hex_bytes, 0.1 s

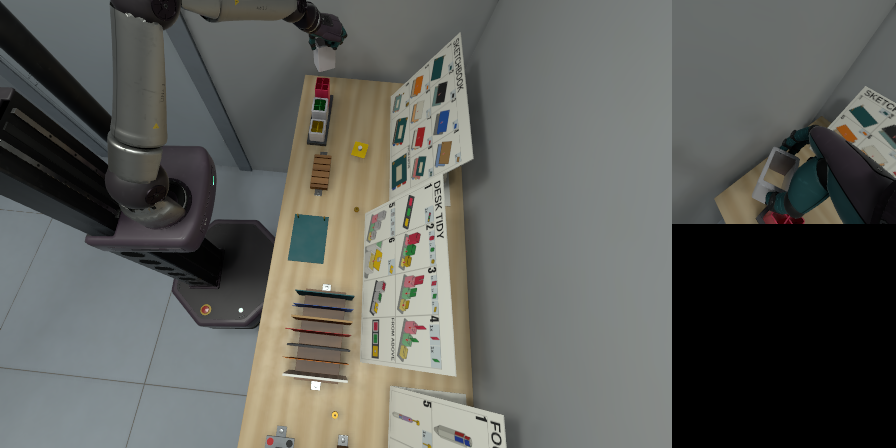R -23 685 857, -11 95 28, 93 0 36, 54, tips 15 10 124, 24 80 125, 6 80 125, -10 42 57, -22 42 51. Base. Camera 881, 1 93 36, 100 -1 0

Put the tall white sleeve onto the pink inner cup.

7E27E37D18497FF71B96C800800800800800800800800800800800800800800800800800800
